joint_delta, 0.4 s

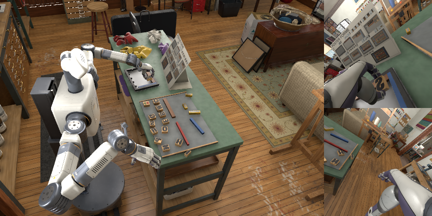R joints 86 95 -55 129 -92 83 -144, 402 -381 270, 0 0 -100, 100 0 0, 96, tips 15 -12 123, 21 106 124, 4 106 125, -13 107 122, -28 104 102. L joints 109 104 -118 117 -130 51 -131, 449 530 76, 11 5 -99, -92 -36 -12, 37, tips 15 -21 124, 24 -73 125, 7 -73 125, -10 -42 56, -22 -42 51. Torso joints 661. Base. Camera 403 -1016 1249, 7 71 -70, 100 -7 3

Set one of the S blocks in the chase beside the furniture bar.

R499501499501499499500500 L518510458485495456474485t502483496i499508498m500509498r500500500l500500500 T501 B500500500
